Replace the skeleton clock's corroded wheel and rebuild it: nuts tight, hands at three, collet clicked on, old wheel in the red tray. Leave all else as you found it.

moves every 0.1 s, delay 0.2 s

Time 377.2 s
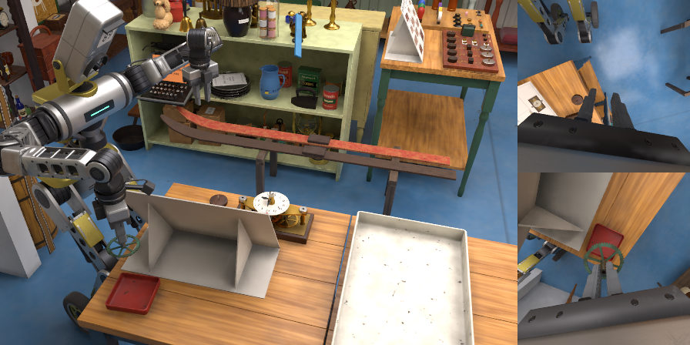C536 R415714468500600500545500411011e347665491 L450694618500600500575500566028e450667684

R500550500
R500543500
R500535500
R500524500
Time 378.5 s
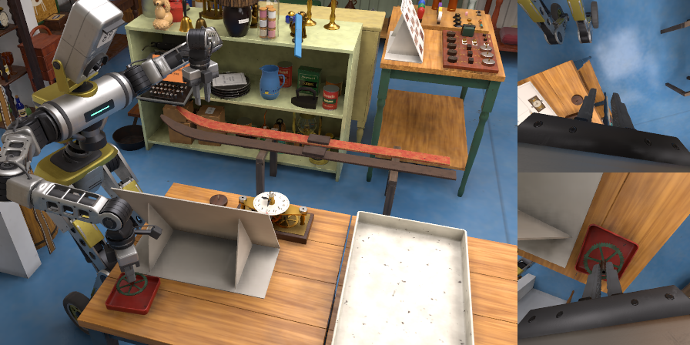C536 R415745468500600500545500411011e346679487 L450694618500600500575500566028e450667684

R500513500
R500506500500500500513
hold
hold
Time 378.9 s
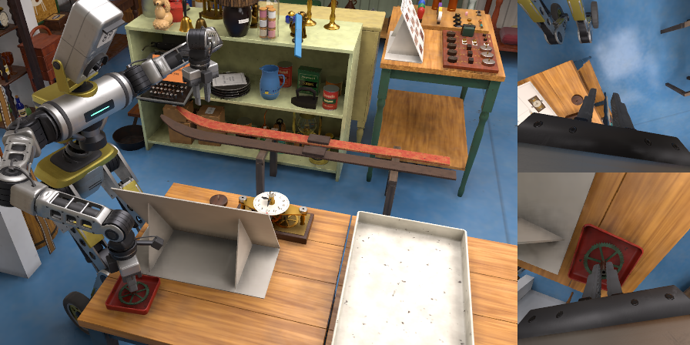C536 R415751467500600500545500411011e347682487 L450694618500600500575500566028e450667684

hold
R500500500
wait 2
R500495500
R500490500
R500484500
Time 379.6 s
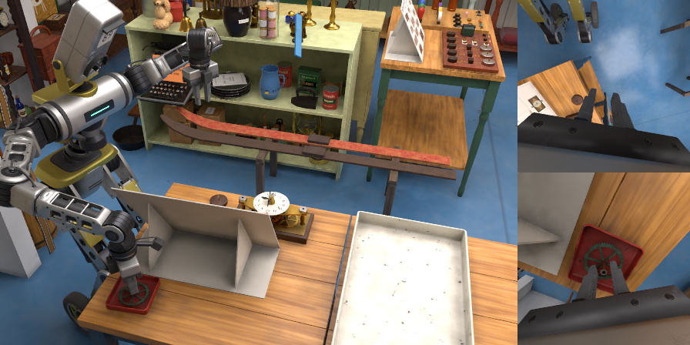C536 R415751467500600500545500411024e347682487 L450694618500600500575500566028e450667684

R500480500500500500526
R499470501
R498460502e496482502
R496452504e495477503
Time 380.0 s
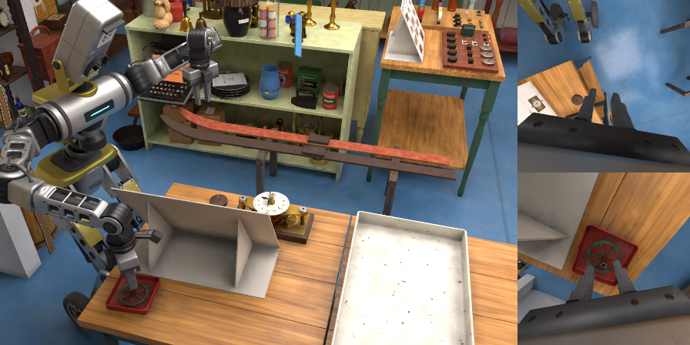C536 R415742467500600500545500411050e346678487 L450695618500600500575500566028e450667684

R494447507
R492445509
R489446511
R487447514
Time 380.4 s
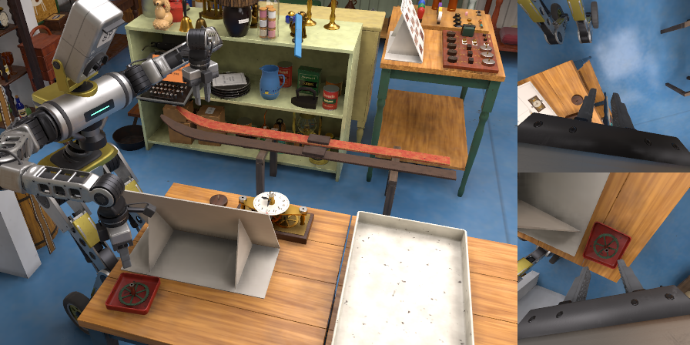C536 R412719470500600500545500411050e342669488 L450694618500600500575500566028e450667684

R485448516
R482451519
R480456520e486481507
R481470519
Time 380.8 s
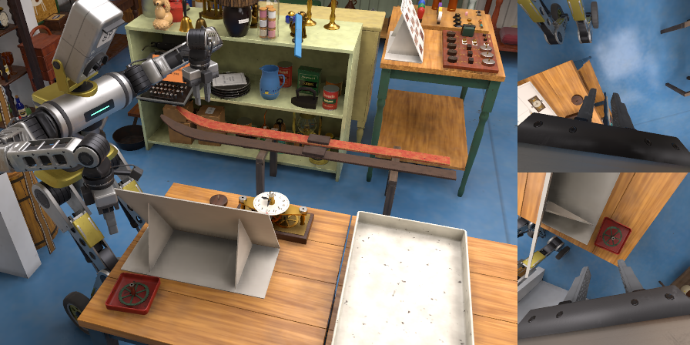C536 R406697476500600500545499411050e337661490 L450695618500600500575500566028e450667684

R485488517
R491517510
R497540503
R500547499
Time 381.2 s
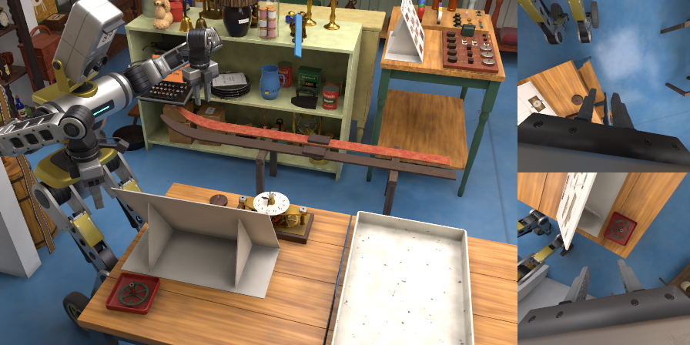C536 R399690483501600499545499411050e332657491 L450694618500600500575500566028e450667684

R501540500
R500529500
R500519500
R500510500
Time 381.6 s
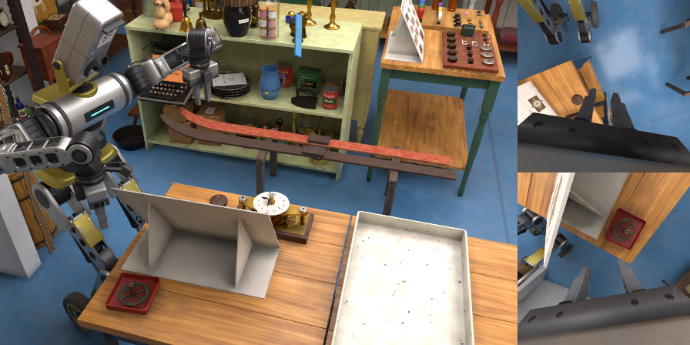C536 R399709483500600500545500411050e328666488 L450694618500600500575500566028e450667684

R500505500
hold
hold
hold
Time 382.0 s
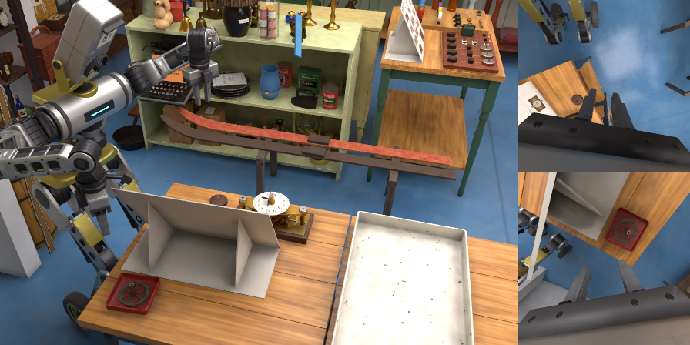C536 R399712483500600500545500411050e328667487 L450694618500600500575500566028e450667684

hold
hold
hold
hold
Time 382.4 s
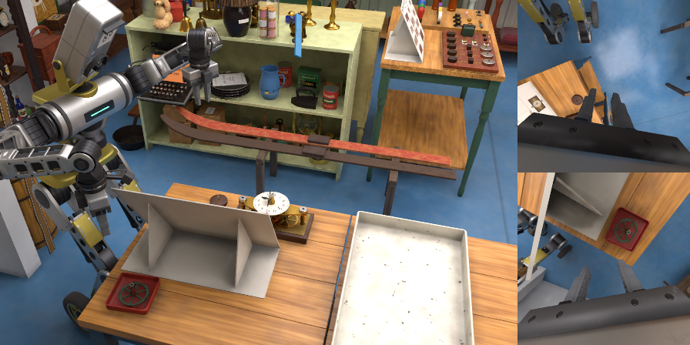C536 R399712483500600500545500411050e328667487 L450694618500600500575500566028e450667684

hold
hold
hold
hold
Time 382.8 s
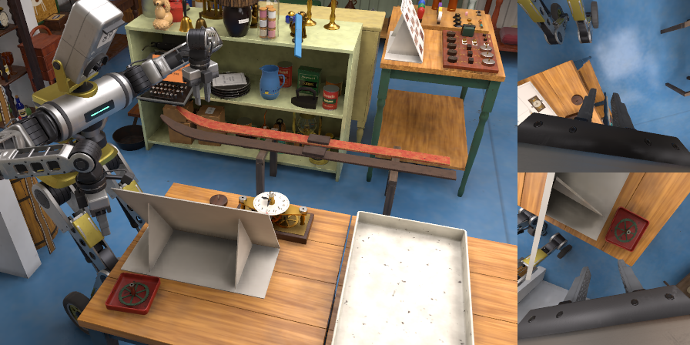C536 R399712483500600500545500411050e328667487 L450694618500600500575500566028e450667684

done
